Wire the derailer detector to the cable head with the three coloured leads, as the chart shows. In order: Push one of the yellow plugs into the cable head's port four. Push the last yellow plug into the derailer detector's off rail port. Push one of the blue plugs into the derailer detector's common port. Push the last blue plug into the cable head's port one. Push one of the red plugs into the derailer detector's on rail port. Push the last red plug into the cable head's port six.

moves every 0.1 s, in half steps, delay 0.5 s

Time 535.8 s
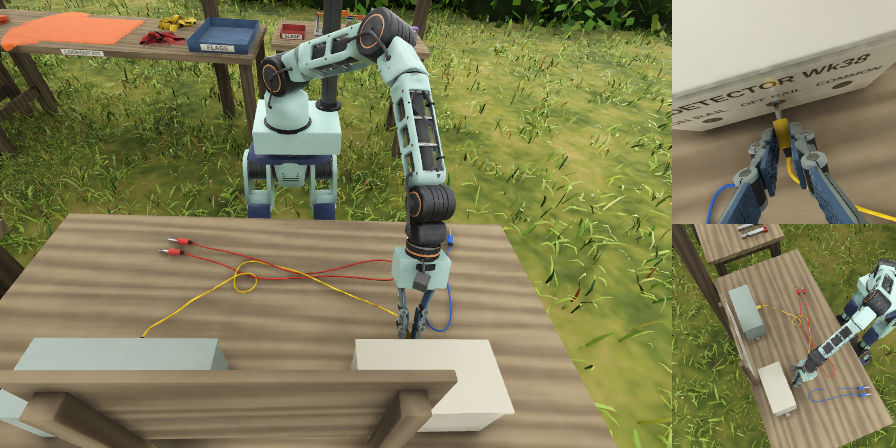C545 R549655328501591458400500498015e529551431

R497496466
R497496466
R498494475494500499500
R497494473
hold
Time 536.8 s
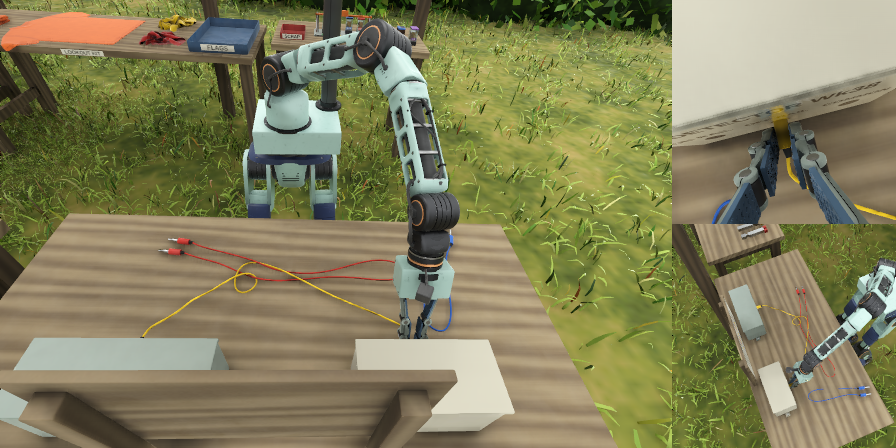C545 R550655323501591459400500498015e528555427

hold
R499500503
R499500503500500500500
hold
hold
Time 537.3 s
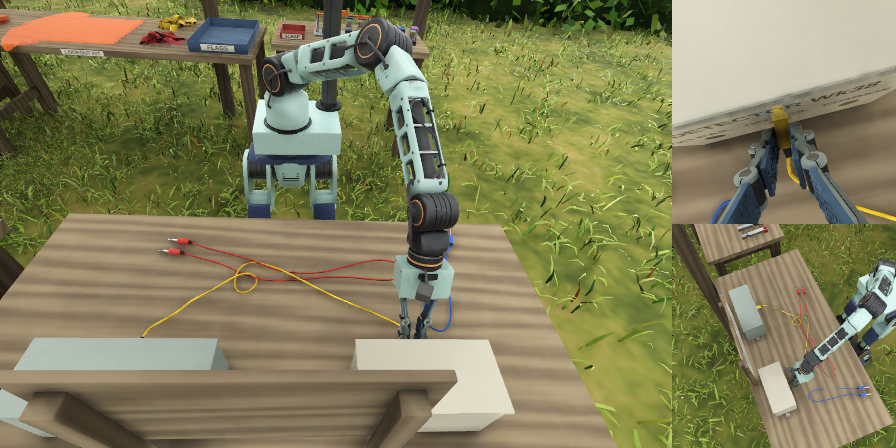C545 R550655323501591458400500498015e528554428

R499500503500500500513
R501500502
hold
hold
hold
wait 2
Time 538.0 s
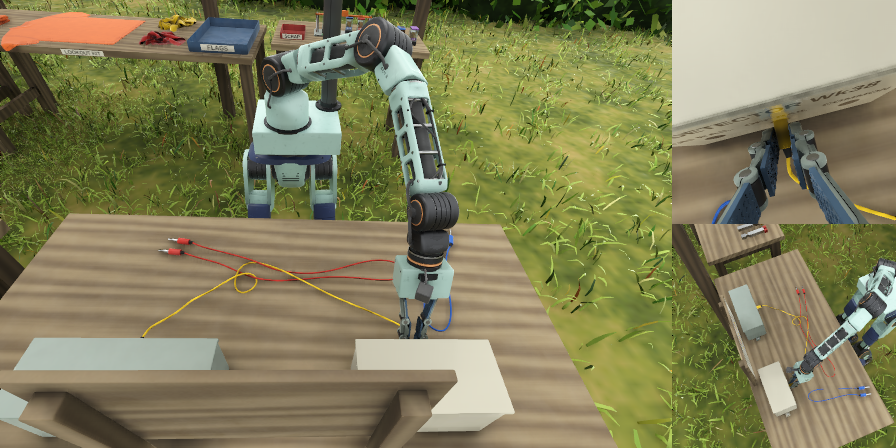C545 R549655323501591458400500498018e528553428

hold
R499494503
R500486507500496500500
R502476513500484500500
R503470519500474500500
R505468526500466500500
R509472532501462502500
R514478536503462501500
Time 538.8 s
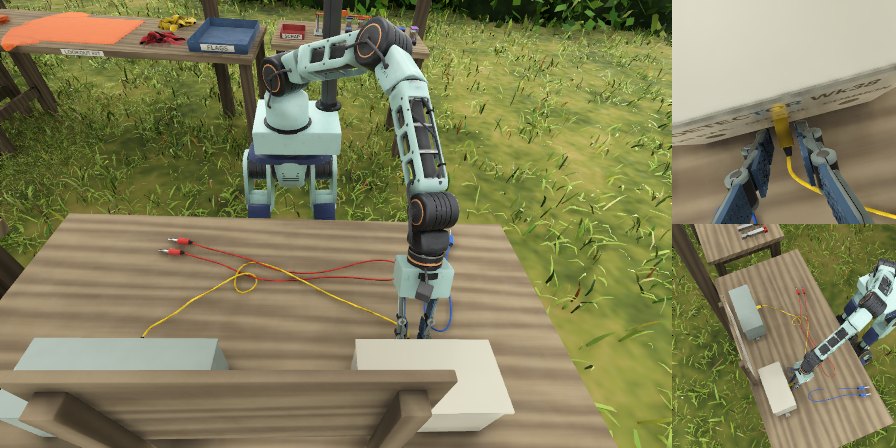C545 R550655324501591458400500497028e528552429

R516484539502462499500
R517488541500462500500
R517492541500462500500
R520496542502462499500e465478497
R519498543502462499500
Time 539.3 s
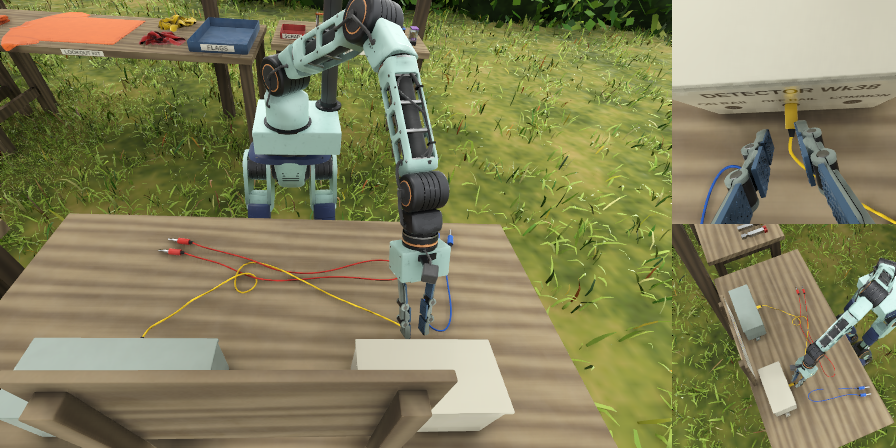C545 R551647330512591460405499470028e519539430

R520500542502462499500
R519500540502462499500
R520502542502460499500
R521502543502460499500
R520502542500462500500
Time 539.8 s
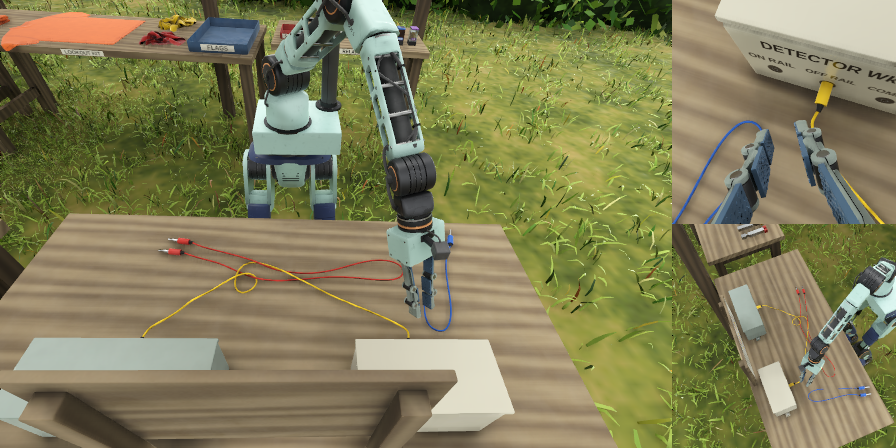C545 R556645342526591467422499438028e508531431

R520502542500462500500
R520502542502462499500
R520502542502462499500
R519502543502462499500
R519502543500462500500
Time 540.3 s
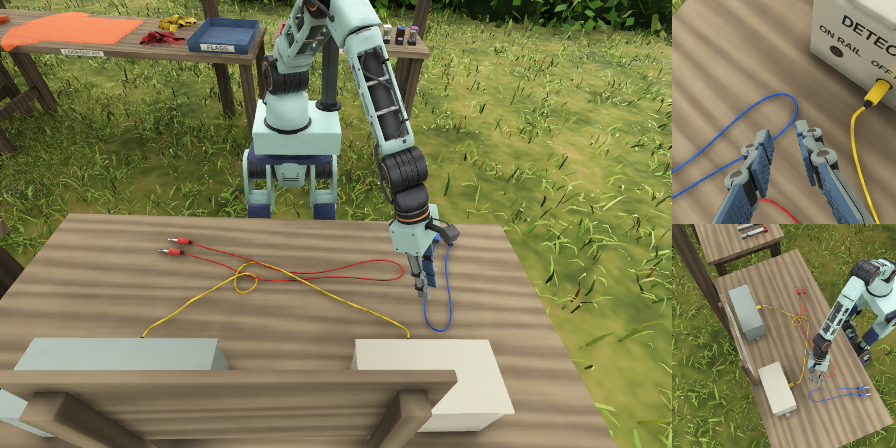C545 R561645353536591478449500414028e500529428

R520502542500462500500
R520502542502462499500
R520502542502462499500e502508492
R519502543500460500500
R520502542500462500500
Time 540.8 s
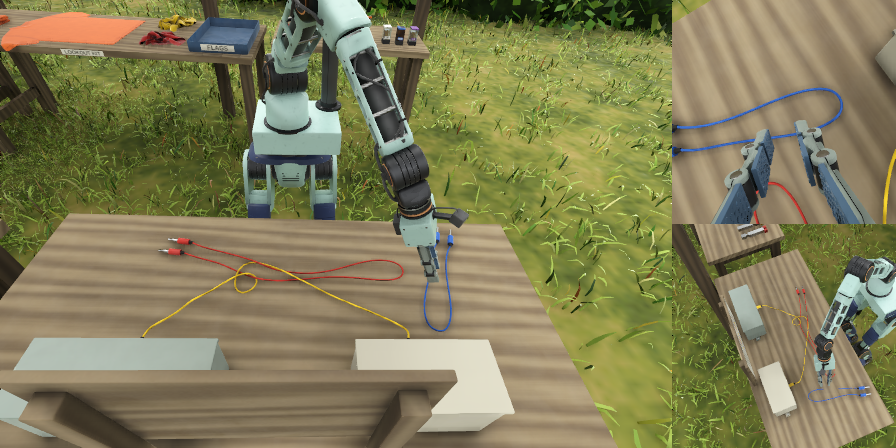C545 R567646365541591492482500402028e495530425

R517504541500462500500
R517506541502462499500
R520506542502462499500
R519508540500462500500
R517508541500462500500
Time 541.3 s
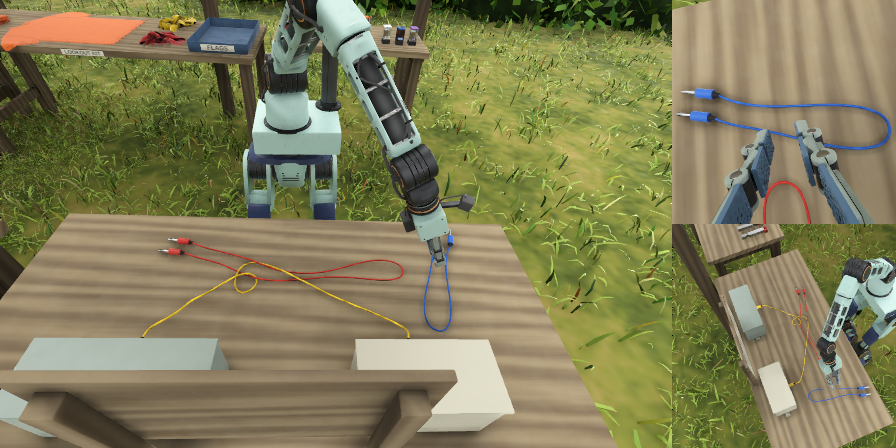C545 R572646376541591507519499402028e495532423

R519508543500462500500
R519510543500462500500
R519512540500462500500
R516514539500462500500
R516514539500462500500
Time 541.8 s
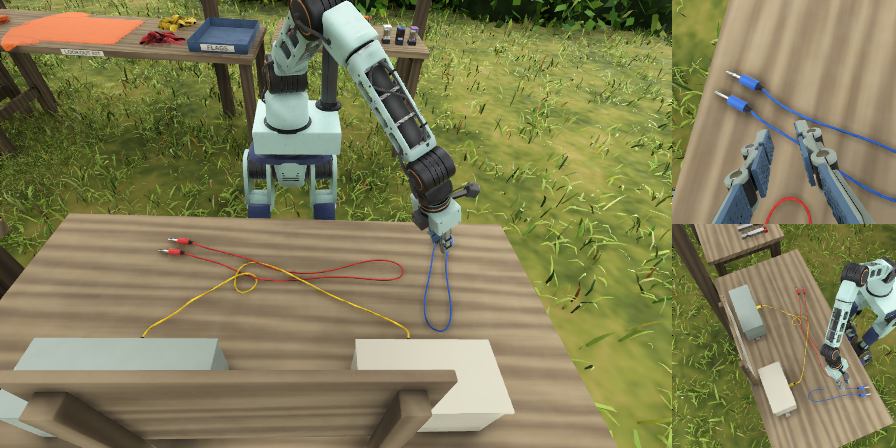C545 R577648387536591522552500415028e498537420

R516516539502462499500
R516514532502462499500
R513514527500464500500
R508508519500472500500
R503506512500482500500
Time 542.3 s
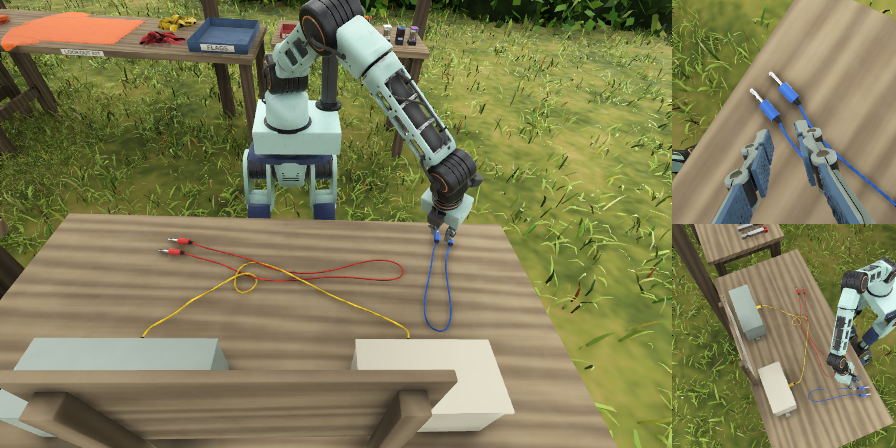C545 R581651399525591533579500439028e504542418

R501502504500492500500
R501502502
hold
R500500500500500500500
R500500500
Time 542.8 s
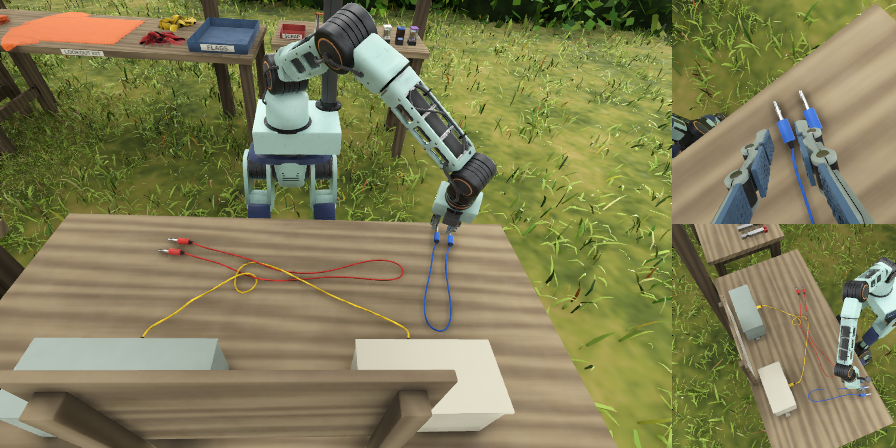C545 R585654406514591540594500466028e510548417

R501508502500494500500
R501518502500490500500
R504532502500490500500
R503540501500490500500
R503540501
R502534499
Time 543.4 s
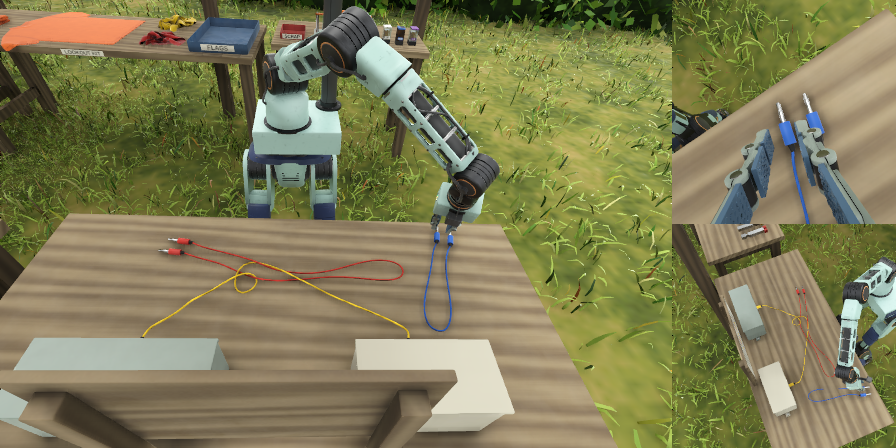C545 R585655406513591540595500469028e510549417

R500524500
R500514500
hold
hold
R500500500499500498472
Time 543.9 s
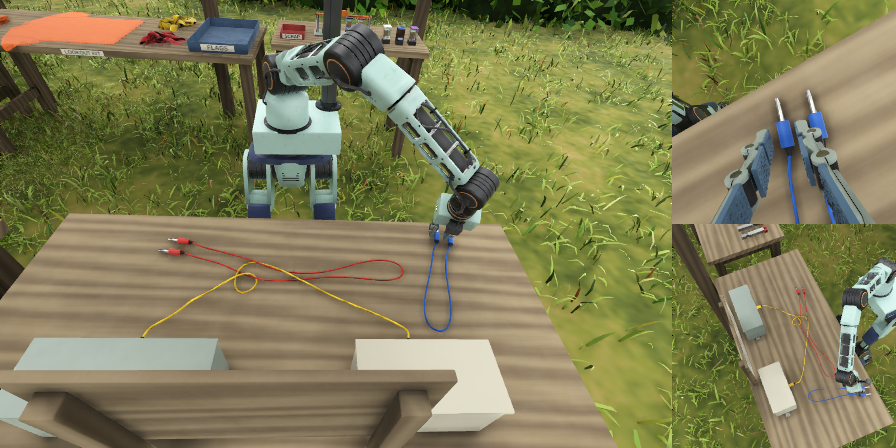C545 R586664407509591541597500477028e514557415

hold
R500500500500500500500
hold
hold
hold
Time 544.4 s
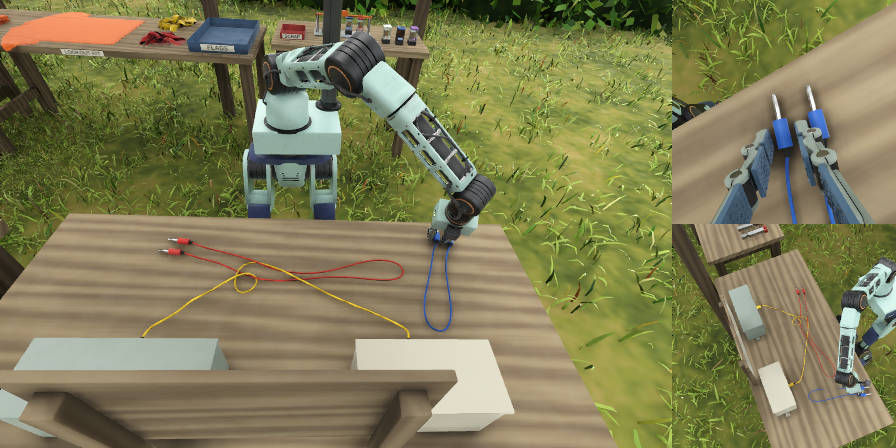C545 R586667407510591541597500476028e514557415

hold
hold
R499494498
R498486497500504500500
R496474493500516500500
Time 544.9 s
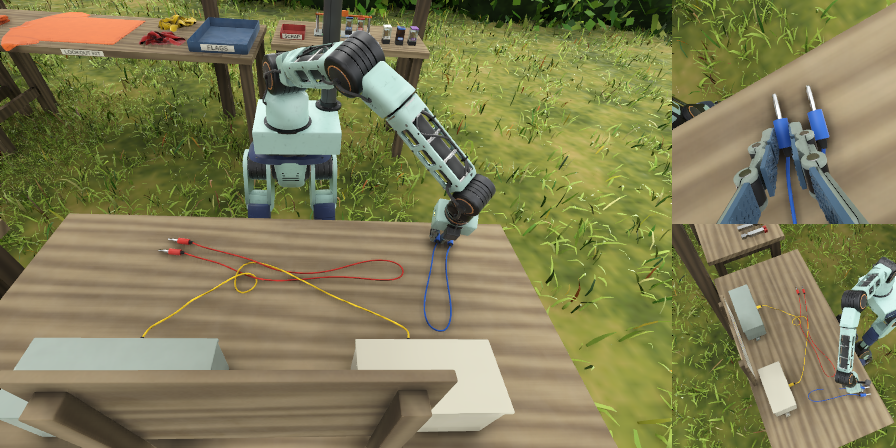C545 R586667407510591541597500476015e514557415

R493466490500528500500
R487462484500534500500
R485464481500536500500
R480468477501538502500e470456513
R478472474503538501500e470460513
R475478469500538500500
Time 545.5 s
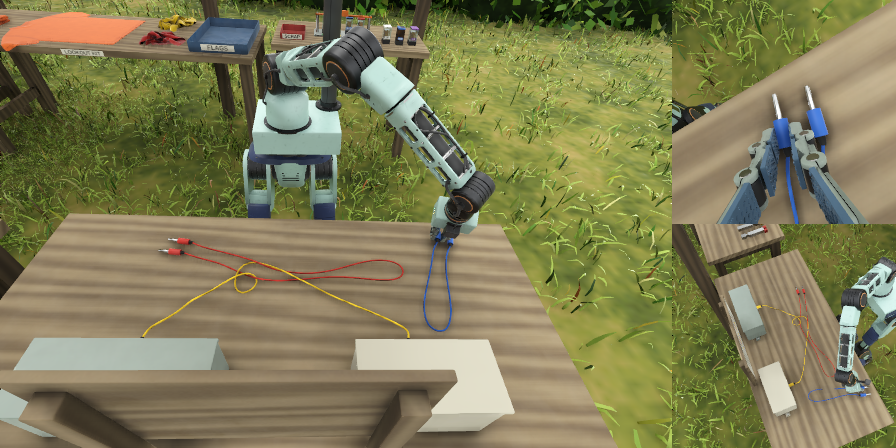C545 R585663406513591540595500469015e510552416

R473482470500538500500
R472486468500538500500
R472488468501538502500
R471492467501538502500
R471494467500536500500
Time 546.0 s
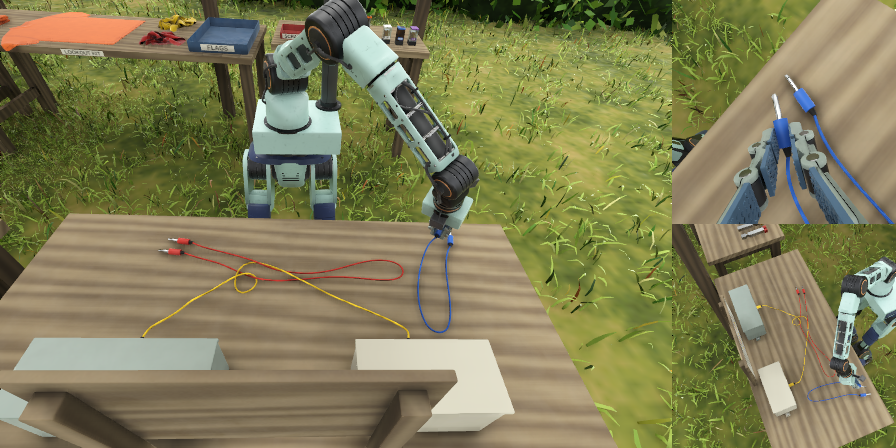C545 R580654400526591533578500438015e502541418

R469496468500536500500
R469496468500538500500
R469498468498540501500
R469498468498538501500
R471498467500538500500
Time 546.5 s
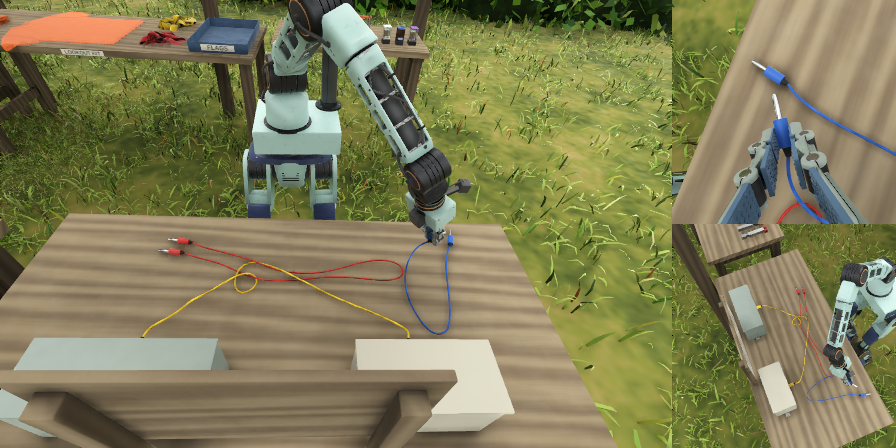C545 R572651391536591522551500414015e494534421

R471498467501538502500
R469498468501538502500
R469498468500536500500
R469498468498538501500
R468496466498538501500
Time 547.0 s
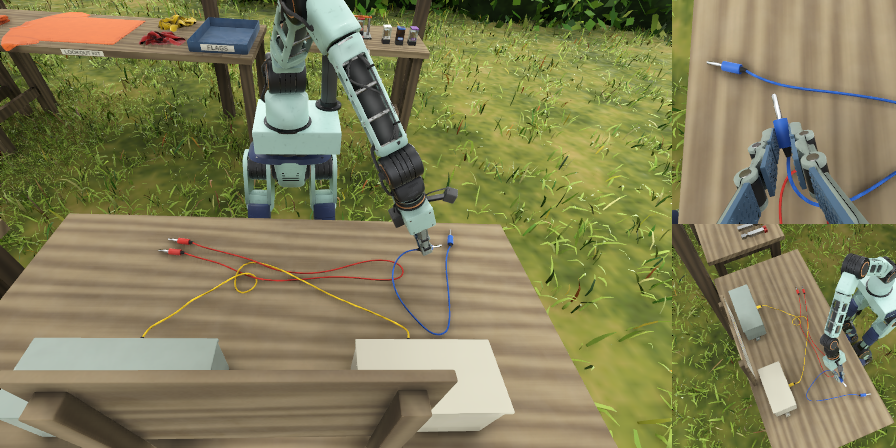C545 R564650382542591507518499402015e489529424

R470498469500538500500
R469498468500538500500
R468498466500538500500
R468498466501538502500
R469498468499538503500
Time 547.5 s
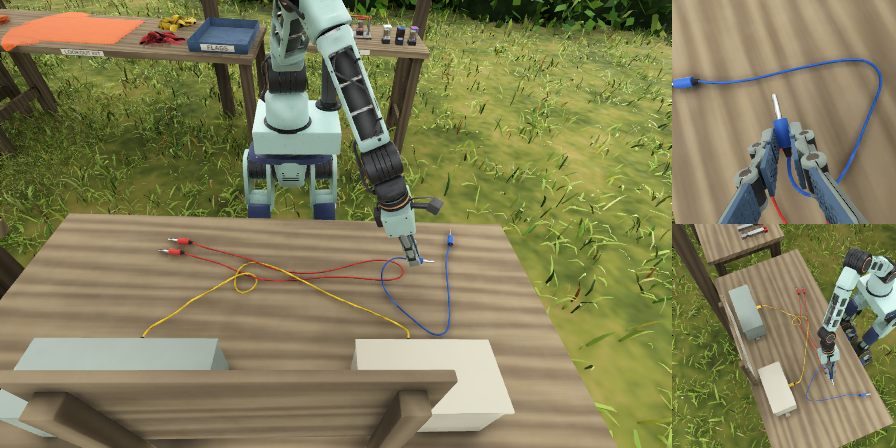C545 R556649373541591492482500402015e488525428

R471498467498538501500
R471500467498538501500
R470502465500538500500
R473502463500538500500
R473504463498538501500
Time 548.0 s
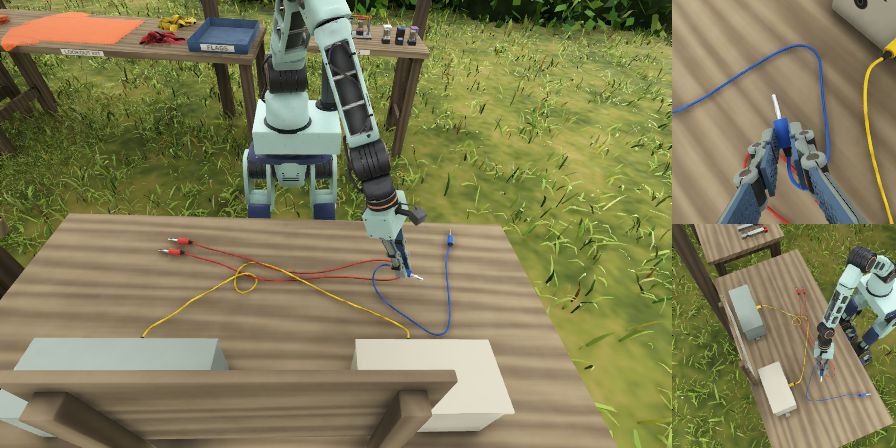C545 R547649364536591479448500414015e491523431

R476504463499538503500
R478506462499540503500
R481510460498540501500
R485512459498538501500
R488514460498538501500
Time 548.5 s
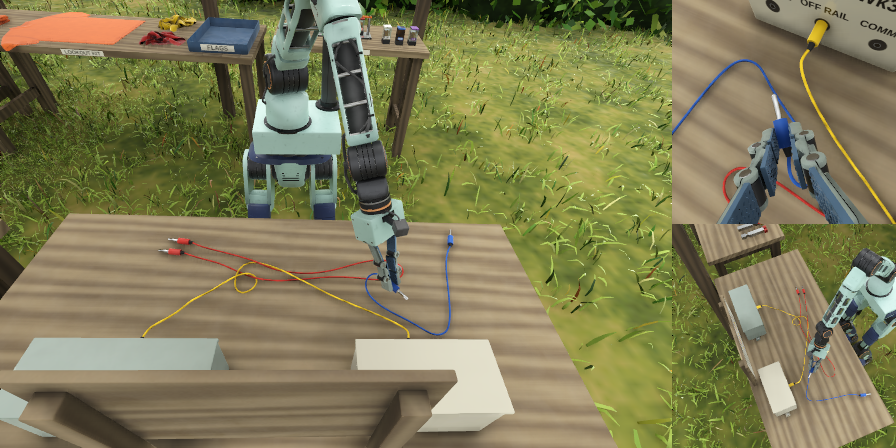C545 R540649354526591467421500438015e499524434

R494518461500538500500
R497518466500534500500
R497514471498530501500
R500510481498520501500
R501506490498510501500
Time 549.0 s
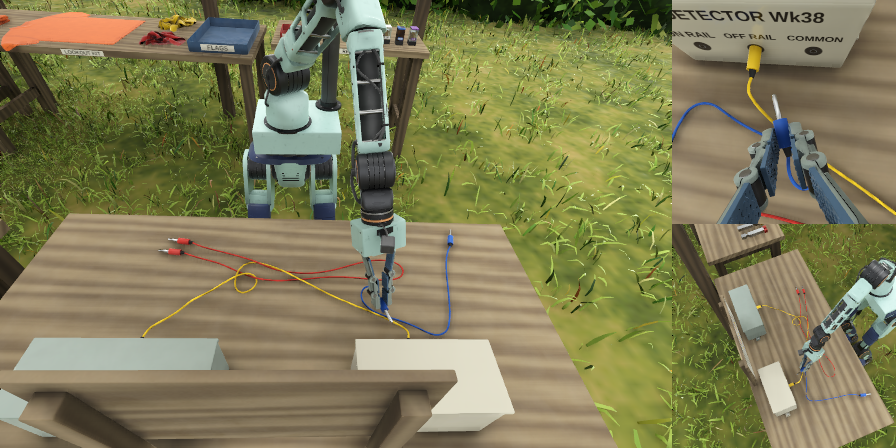C545 R535651343512591460404500471015e514531435

hold
hold
hold
hold
R493502493
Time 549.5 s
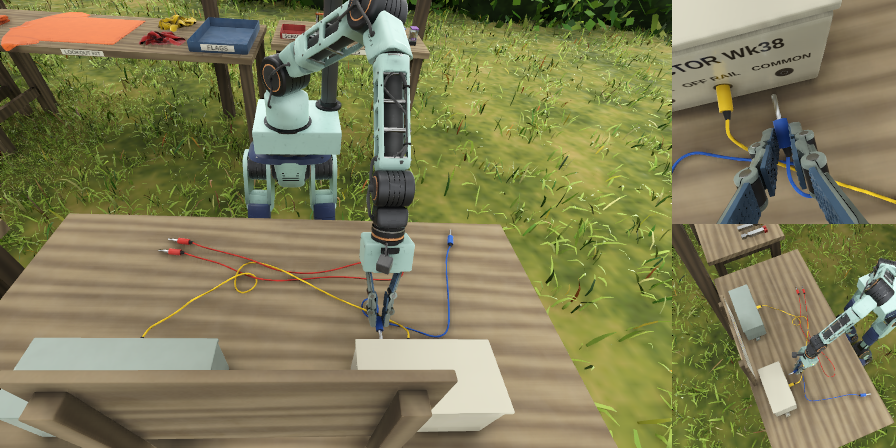C545 R534655336501591458400500496015e525540435

R484502487
R482504483502502499500
R485502481e495510489
R493500483
R497500485
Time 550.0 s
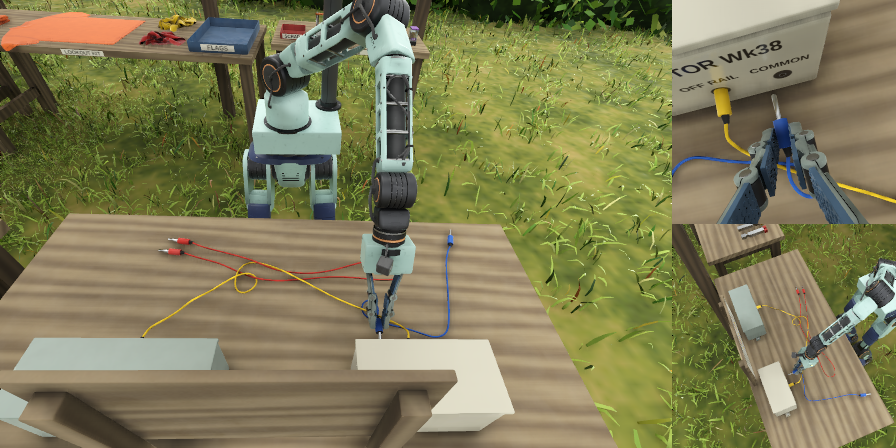C545 R534655335501591458400499497015e525541435

R500500488
R500500488
R501500490
R502500492
hold
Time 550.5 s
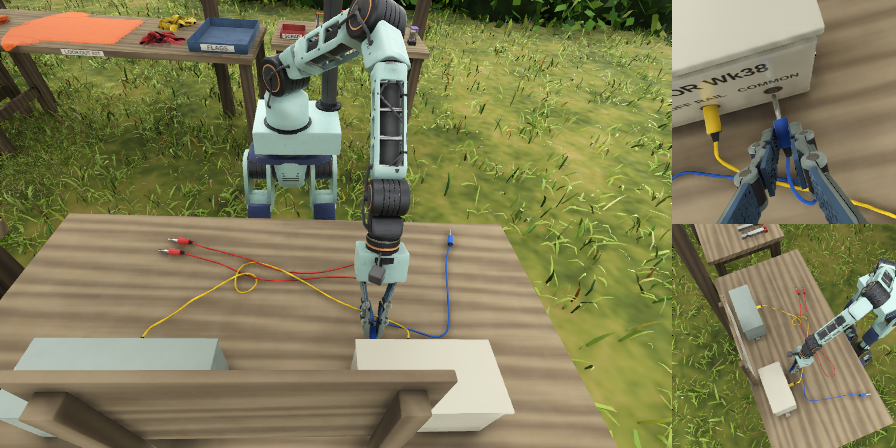C545 R531656331501591458400500498015e523543431

hold
R500500500
hold
hold
R501500494
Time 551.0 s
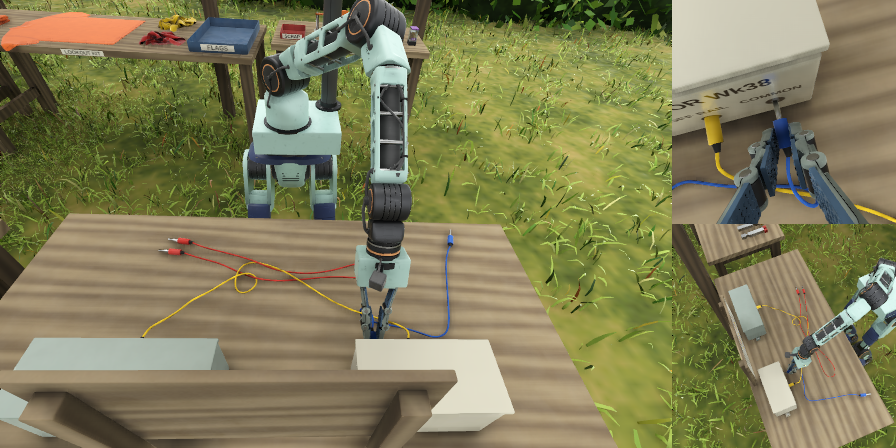C545 R531656328501591458400500498015e523545430

R501498490
R499498484
R498498479497500499500
R499498477
R500496478
R498496475
R499498472
R499496472
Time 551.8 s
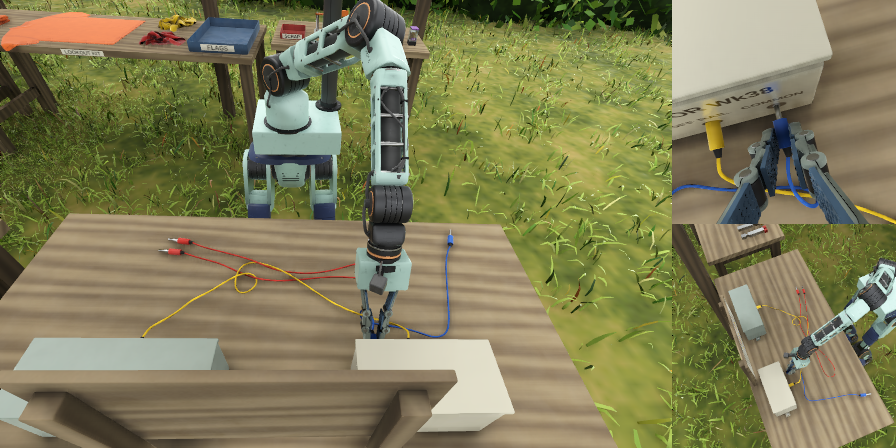C545 R531656326501591459400500498015e523546428

R500496474493500500500
R498496475
R498494475
hold
hold
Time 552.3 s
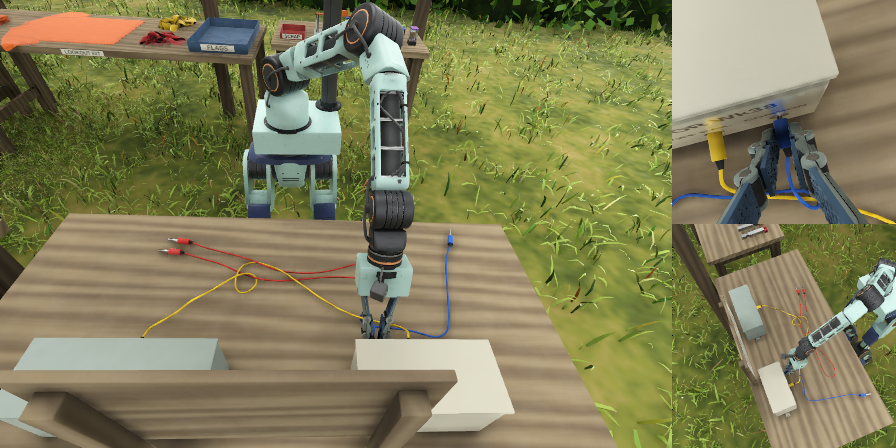C545 R531655323501591460400500498015e522548426

R499496484494500499500
R500498493497500499500
R500498500
R501500504
R501500504500500500500
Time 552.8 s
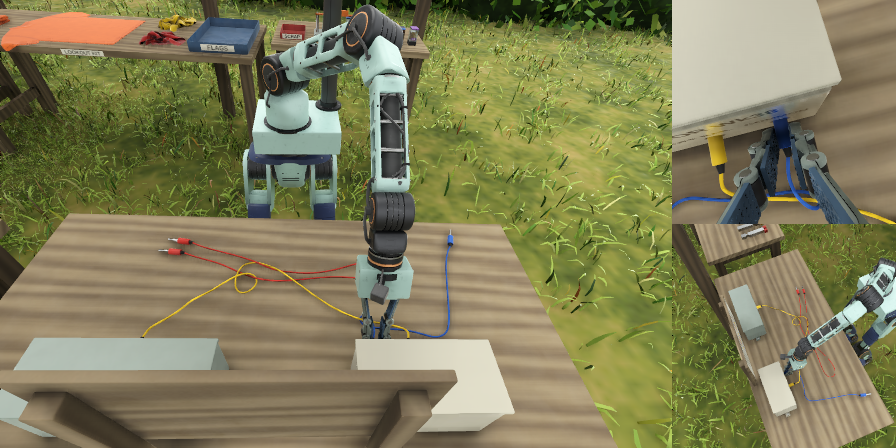C545 R531656323501591459400500498015e522549426

hold
R501500504
hold
R501500504500500500513
hold
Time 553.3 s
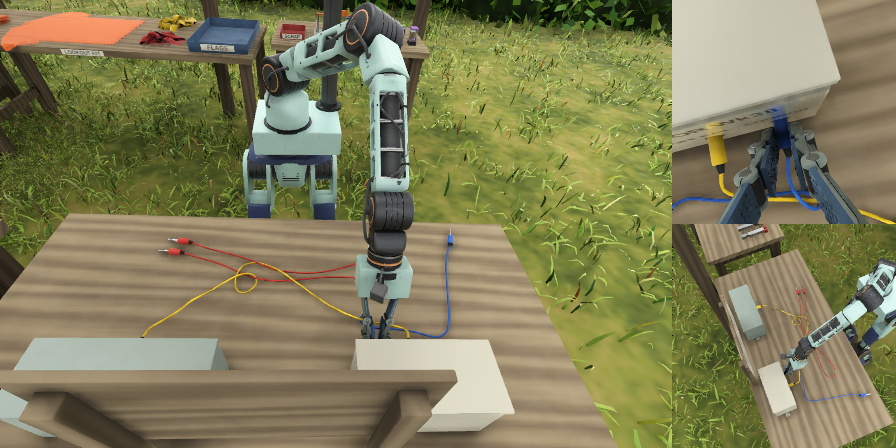C545 R531656323501591458400500498015e522548426

R500500500
hold
hold
R500500500
hold
hold
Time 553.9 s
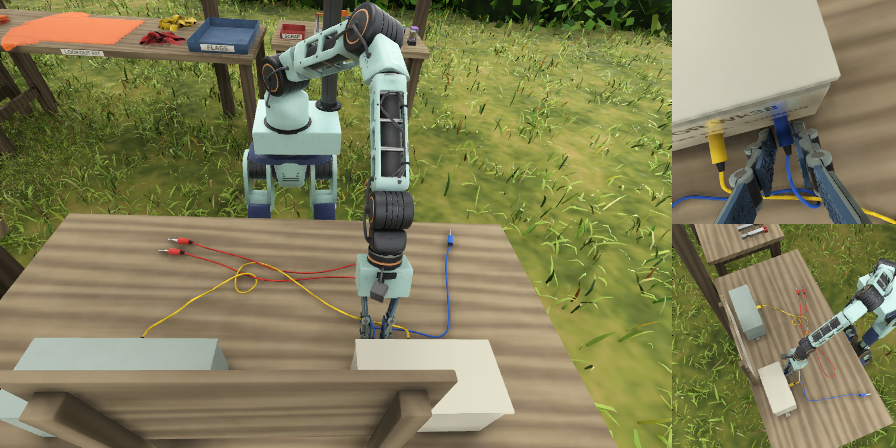C545 R531655323501591458400500498028e522548427

R499494503500498500500
R500486507500494500500
R503472515500484500500
R507464522500472500500
R514466529502466499500
R521472536502464499500
R526478540500462500500
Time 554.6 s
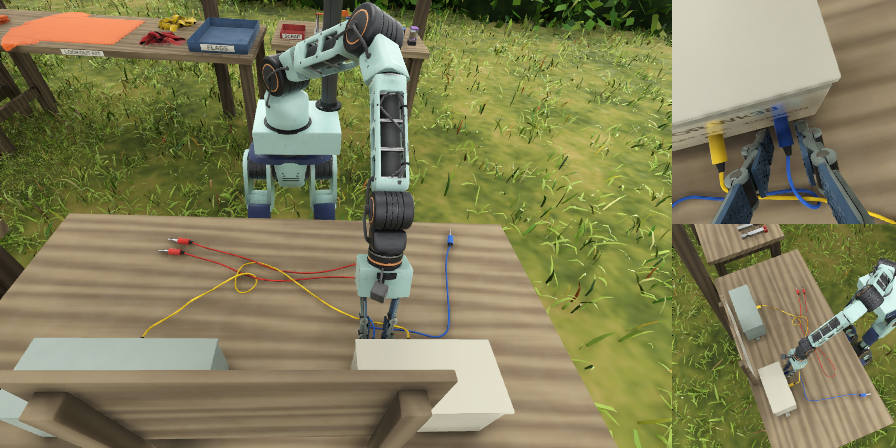C545 R531655323501591459400500497028e522546427

R529484541500462500500
R534490540502460499500e469476504
R532496538502462499500
R534498540502462499500
R534500540502462499500
